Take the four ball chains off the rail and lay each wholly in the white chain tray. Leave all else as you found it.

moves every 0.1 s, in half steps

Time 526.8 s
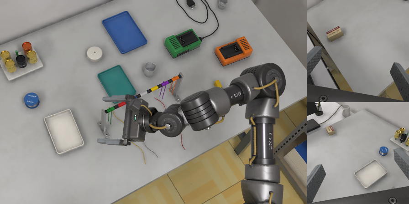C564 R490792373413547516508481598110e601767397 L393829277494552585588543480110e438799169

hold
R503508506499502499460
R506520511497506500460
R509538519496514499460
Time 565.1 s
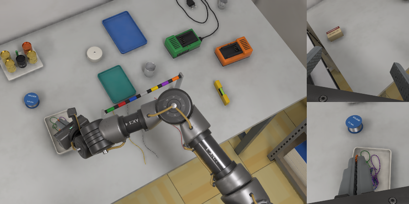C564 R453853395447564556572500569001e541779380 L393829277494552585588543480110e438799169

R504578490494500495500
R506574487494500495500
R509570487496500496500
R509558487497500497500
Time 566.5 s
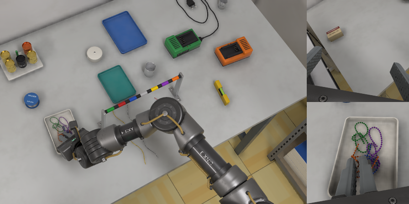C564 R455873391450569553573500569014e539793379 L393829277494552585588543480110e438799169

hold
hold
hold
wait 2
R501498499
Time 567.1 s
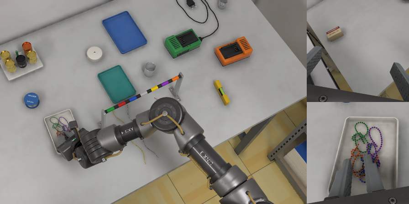C564 R455873391450569553573500569019e539793379 L393829277494552585588543480110e438799169

R507498493
R512494487
R522480479501500501500
R527464473504500504522
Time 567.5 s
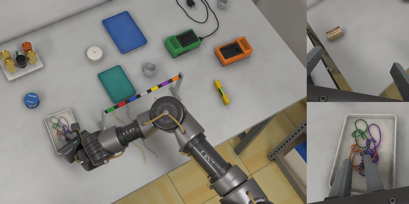C564 R458871388450569553572500569019e539792380 L393829277494552585588543480110e438799169

R524440473506500508500e506460503
R520420478509500511540e503444497
R518410484513500512540
R516408485513500512540
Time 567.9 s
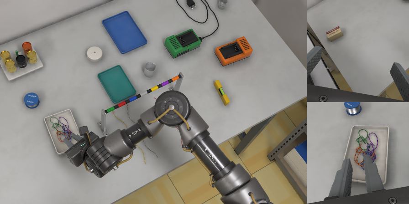C564 R463856383445561557572500569019e540781380 L393829277494552585588543480110e438799169

R512422487510500509540
R509440490509500508540e492448479
R505468494504502504540e492462482
R503488500501502501532
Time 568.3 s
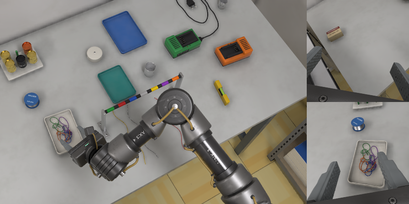C564 R465843381442554561572500569068e540771377 L393829277494552585588543480110e438799169

hold
hold
hold
hold
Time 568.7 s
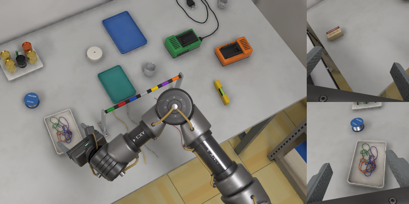C564 R465843381442554561572501569085e540771377 L393829277494552585588543480110e438799169

hold
hold
R500500500
hold
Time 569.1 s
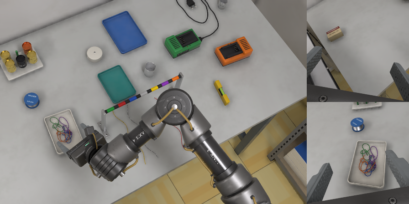C564 R465843381442554561572500569085e540771377 L393829277494552585588543480110e438799169

hold
hold
hold
hold
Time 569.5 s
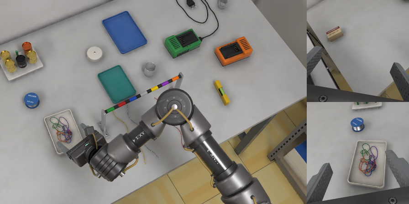C564 R465843381442554561572500569085e540771377 L393829277494552585588543480110e438799169

done
